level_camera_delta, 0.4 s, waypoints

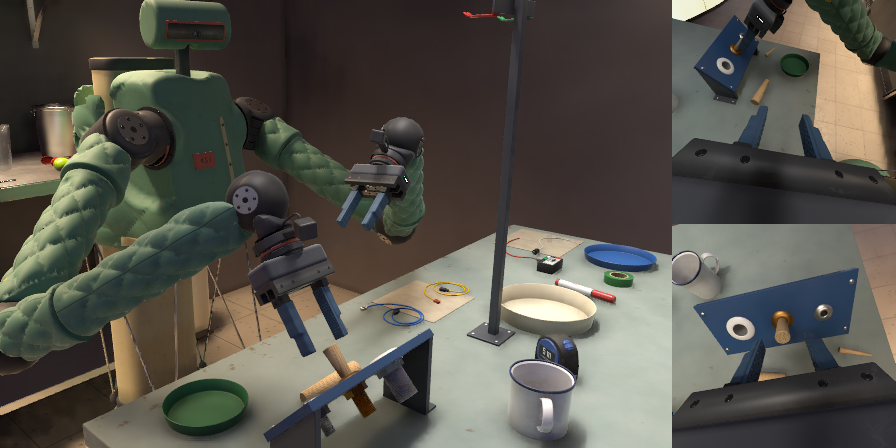R -17 361 709, 45 81 -38, -65 -1 -76, 55. L 36 279 1001, -45 61 -65, -79 7 61, 45. Camera 501, 0 27 96, 100 0 0

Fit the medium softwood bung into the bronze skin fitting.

R459441536489500486500 L500500501
